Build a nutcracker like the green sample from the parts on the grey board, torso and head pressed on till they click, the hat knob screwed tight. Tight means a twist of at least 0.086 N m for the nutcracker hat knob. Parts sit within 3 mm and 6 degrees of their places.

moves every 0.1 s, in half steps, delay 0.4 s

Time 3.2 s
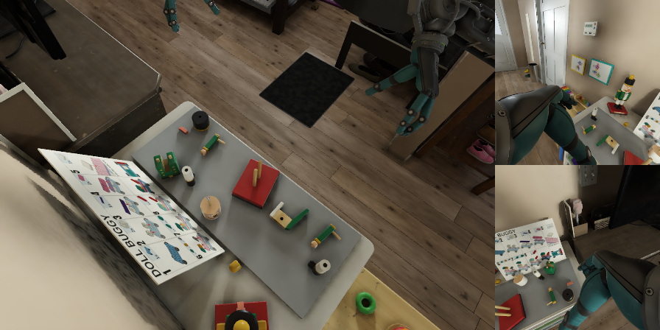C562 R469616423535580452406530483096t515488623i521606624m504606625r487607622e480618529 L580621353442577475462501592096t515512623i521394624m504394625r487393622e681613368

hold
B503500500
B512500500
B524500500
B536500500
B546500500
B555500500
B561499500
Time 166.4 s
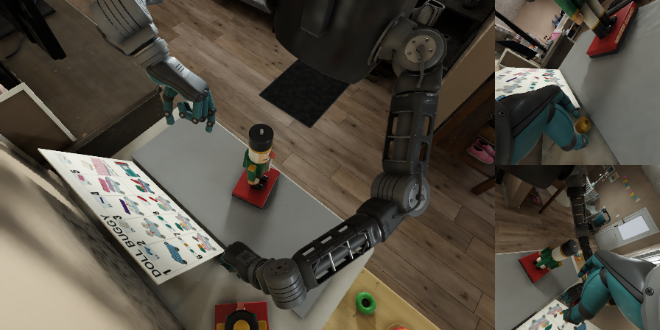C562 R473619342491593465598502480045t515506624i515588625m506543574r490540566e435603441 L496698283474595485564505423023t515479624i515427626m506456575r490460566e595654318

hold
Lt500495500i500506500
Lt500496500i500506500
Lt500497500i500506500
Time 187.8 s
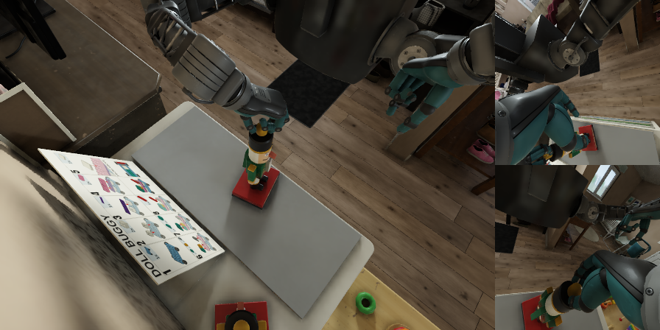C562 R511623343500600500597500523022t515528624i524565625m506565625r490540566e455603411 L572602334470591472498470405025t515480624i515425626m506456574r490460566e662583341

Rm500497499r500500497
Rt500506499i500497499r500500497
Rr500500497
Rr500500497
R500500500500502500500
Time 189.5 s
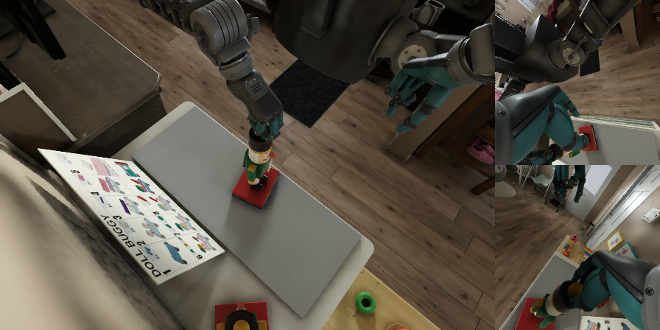C562 R511624344500600500562500421019t514530624i524564625m506564625r490541558e441594431 L572602334470591472498470405025t515480624i515425626m506456574r490460566e662583341

R502500499500606500500
R502500499500608500500e575440457
R502500499499606498500
R502500499500606500500
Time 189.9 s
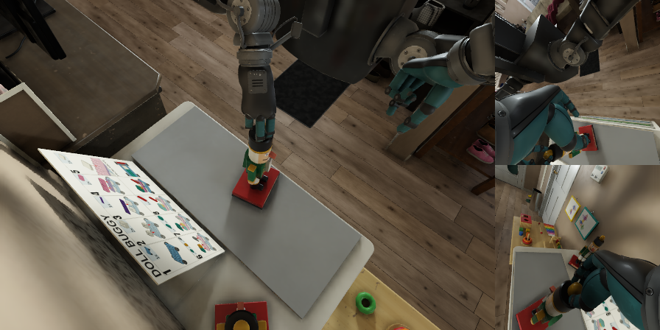C562 R511624344501600500498500400019t515530624i524564625m506564625r490541558e445579434 L572602334470591472498470405025t515480624i515425626m506456574r490460566e662583341

R502500499500608500500t502507498i499498500r500501500e588476444
R500500497500608500500e580498440
R502500499502606499500e563524437
R500502500502606499500
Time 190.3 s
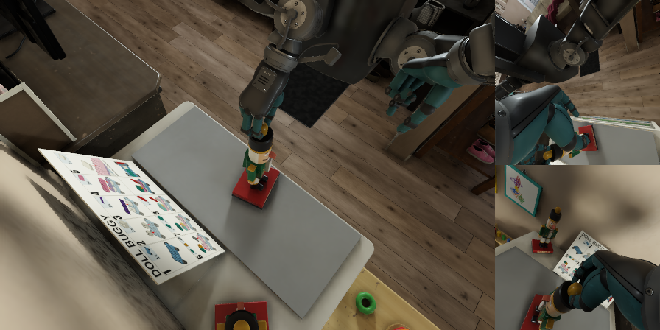C562 R511624344501600500428500430019t514529624i524564625m506563625r490541558e460567426 L573602334470591472498470405025t515480624i515425626m506456574r490460566e662583341

R499502498502600499500t501504499m500498499e560516456
R502500499502582499500t500501500i500499500m500499500e557496477
R502500499502550499500t500499500i500502500m500502500e540490491
R500500500502502499500t500497500i500504500m500504500e503498500
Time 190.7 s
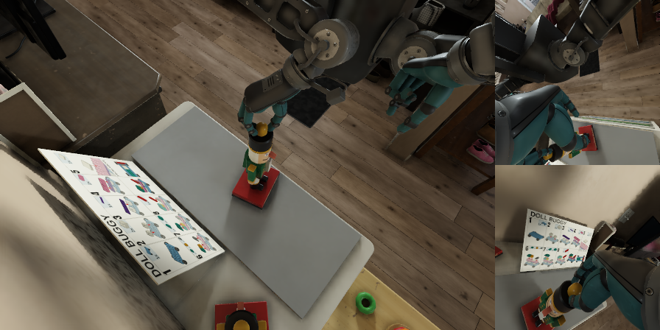C562 R511624344500600499400500501019t515529624i524564625m506563625r490542558e476566413 L573602334471591472498470405025t515480624i515425626m506456574r490460566e662583341

R498498501500458497500t500496500i500505500m500505500e473496514
R500498503499424498500
R501498502500402500500t501498500m500503500r500499503
R502498499500394500500i500501500r500499505e442476553
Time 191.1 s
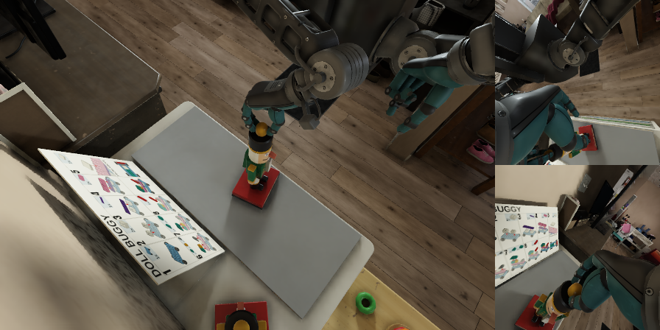C562 R511624343500600500412500548022t514527624i524565625m506564625r490542558e487567407 L573602334470591472498470405025t515480624i515425626m506456574r490460566e662583341

R500500500500394500500r500499505
R501500502500394500500r500499504
R501500502500394500500r500499503
R500500500500394500500
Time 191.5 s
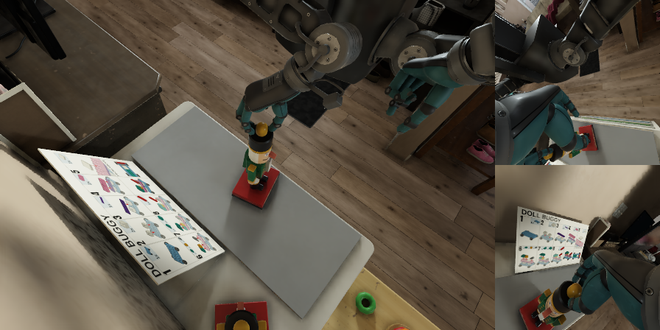C562 R511624344501600500400501491030t514524624i524569625m506569625r490542560e479565413 L573602334470591472498470405025t515480624i515425626m506456574r490460566e662583341

R498500501500396500500
R498500501500396500500e424560545
R499502498499396498500
R499502498499400498500
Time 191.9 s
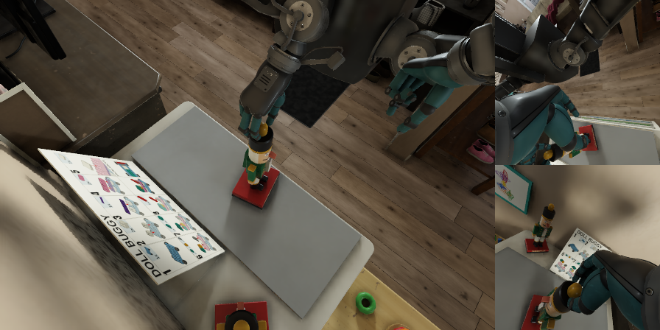C562 R511623344500600500436500423031t515524624i524569625m506570625r490540565e463566424 L572602334470591472498470405025t515480624i515425626m506456574r490460566e662583341

R499500498500406500500e464566508
R499500498502410499500e481552497
R499502498502412499500
R499500498500408500500
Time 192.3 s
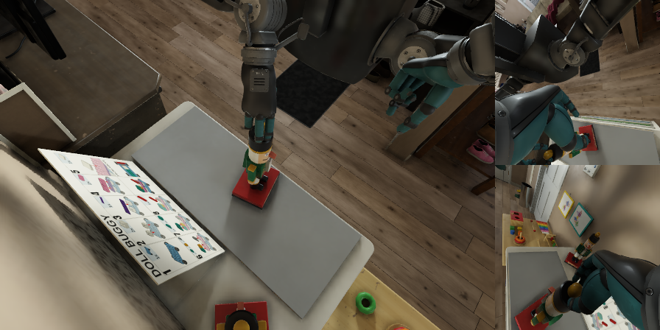C562 R511624344500600500508500400031t515524624i524569625m506570625r490540566e447578433 L572602334470591472498470405025t515480624i515425626m506456574r490460566e662583341

R500500500500400500500e517558447
R502502499500394500500
R500502497500394500500
R502500499501406502500t500503500i500499500m500499500e554514433
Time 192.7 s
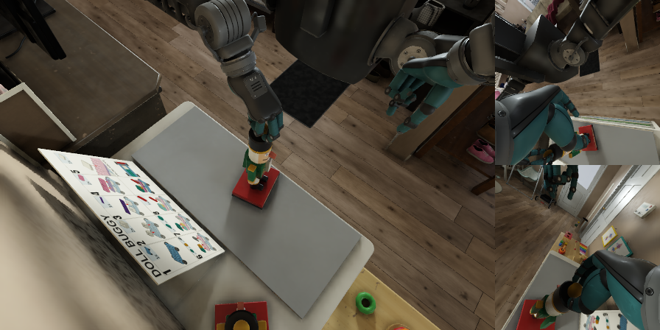C562 R511624344500600500568500426031t515524624i524569625m506570625r490540566e442591433 L572602334470591472498470405025t515480624i515425626m506456574r490460566e662583341

R500500500501426502500t501506499i500497499m500497499r500500498
R500500500500452503500t500502500i500499500m500499500r500500501
R500500500500478500500t500498500r500500501
R500500500
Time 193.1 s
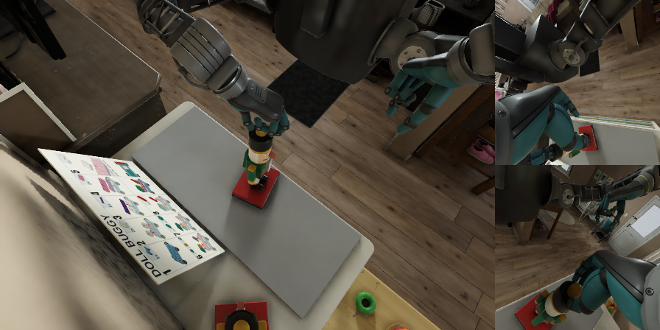C562 R511624343501600500600499493031t515524624i524569625m506570625r490540566e448602420 L572602334470591472498470405025t515480624i515425626m506456574r490460566e662583341

Ri500501500
Rt500503500i500499500m500499500
Rt500507499i500497499m500498499r500500497
Rt500501500i500499500m500499500r500500499
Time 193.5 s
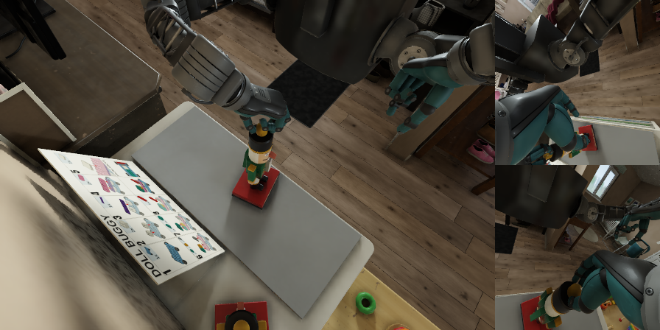C562 R511623343501600500597499523028t515526624i524568625m506568625r490540566e455602412 L573602334470591472498470405025t515480624i515425626m506456574r490460566e662583341

Rt500504499i500497499m500497499r500500498
Ri500498500m500498500r500501498
Rm500498500r500500497
Rt500504499r500500497
Ri500499500m500498500r500500497
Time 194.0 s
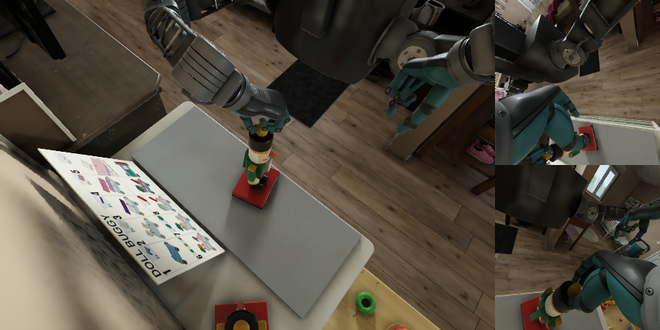C562 R511624343501600500597499522024t515528624i524566625m506567625r490540564e455602412 L572602334470591472498470405025t515480624i515425626m506456574r490460566e662583341

Ri500498500
Rr500501498
Rt501504500
Rm500498499r500501499
Rt500505499
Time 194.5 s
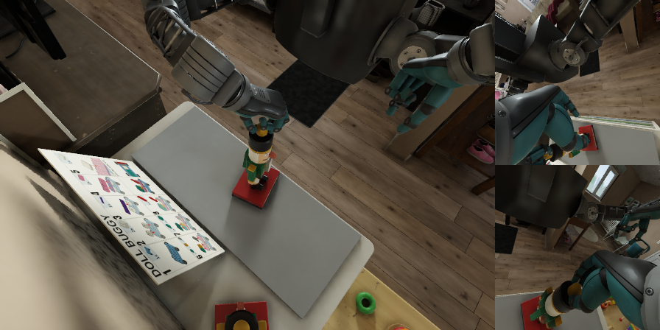C562 R511624343501600500597499522021t515529623i524565625m506565625r490541560e455602412 L572602334470591472498470405025t515480624i515425626m506456574r490460566e662583341

R500500500500512500500t500506499i499497500m500497500
R500502500500532500500
R498504501500560500500e459490543
R498504501500586500500i500497499m500497499
R498504501500600500500
R501504502500602500500
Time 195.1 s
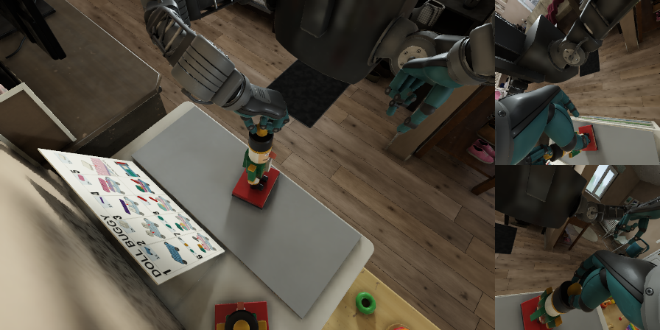C562 R511623343501600500598499519020t515529624i524564625m506564625r490542558e454602412 L572602334470591472498470405025t515480624i515425626m506456574r490460566e662583341

R503502500499600498500e475444562
R503502500499596498500
R501502502499592498500
R503500500500592497500e519424521
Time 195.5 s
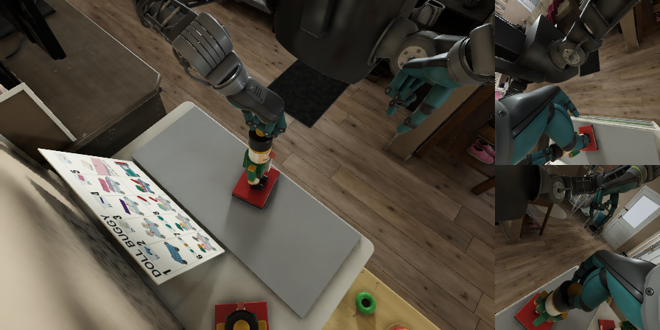C562 R511624343500600500593500463019t515530624i524564625m506564625r490542558e445599424 L572602334470591472498470405025t515480624i515425626m506456574r490460566e662583341

R502500499500594497500t502506498m500498499
R502502499499598498500
R502500499500602500500e563428475
R502500499500606500500
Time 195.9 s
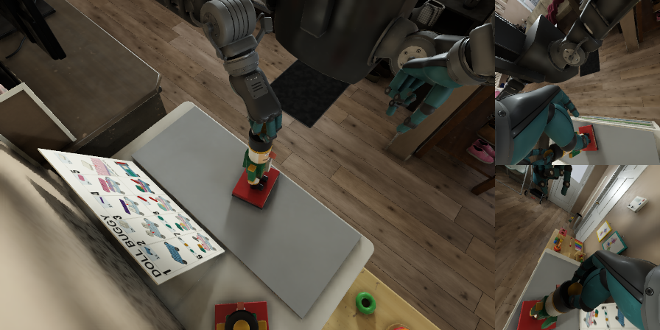C562 R511624344500600500546500411019t514530624i524564625m506564625r490542558e442586434 L572602334470591472498470405025t515480624i515425626m506456574r490460566e662583341

R502500499500608500500e586444452
R500500497500608500500
R500500497502608499500e591472442
R500500497502608499500e583494437
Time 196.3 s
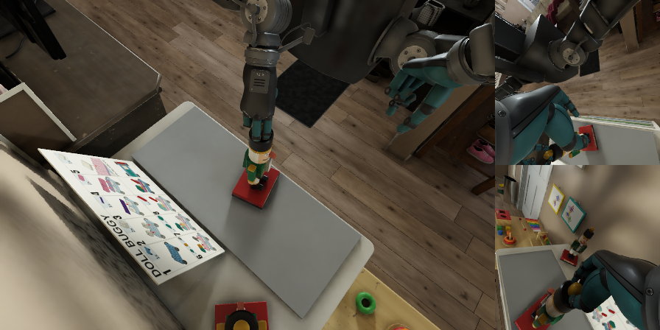C562 R511624343501600500477500403019t515529624i524564625m506564625r490542558e452571433 L572602334470591472498470405025t515480624i515425626m506456574r490460566e662583341

R502500496503606500500e558538426
R502500499503606500500e546556426
R502500499502606499500t503506499e553536443
R502500499502590499500t501502500i500499500m500499500e560504468
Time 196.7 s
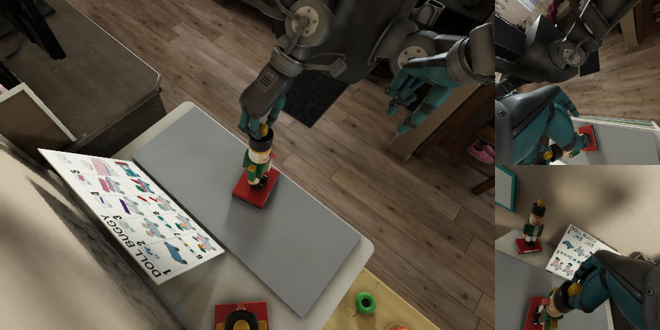C562 R511624343501600499415501448019t514529624i524563625m506563625r490542558e469561422 L573602334470591472498470405025t515480624i515425626m506456574r490460566e662583341

R503500500502566499500t500499500i500501500m500501500e554488487
R501498502500522500500t499497500i500503500m500503500e520494498
R500498503501474502500t500496500i500504500m500504500
R500498503501434502500
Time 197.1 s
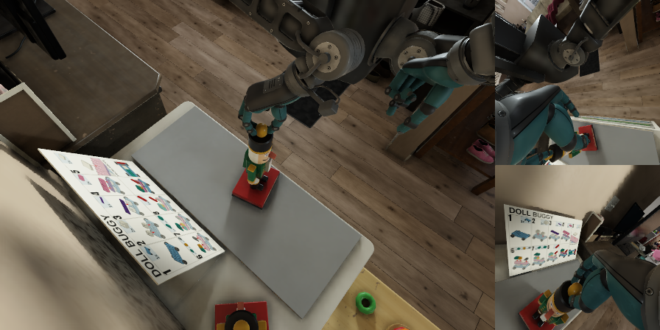C562 R511624343501600499403501523019t515529624i524563625m506564625r490542558e481568409 L572602334470591472498470405025t515480624i515425626m506456574r490460566e662583341

R500498503500408500500i500503500m500502500r500499502
R500500503500396500500m500502500r500499505e427496541
R500500503500394500500r500499505e414512541
R500500500500394500500r500499505
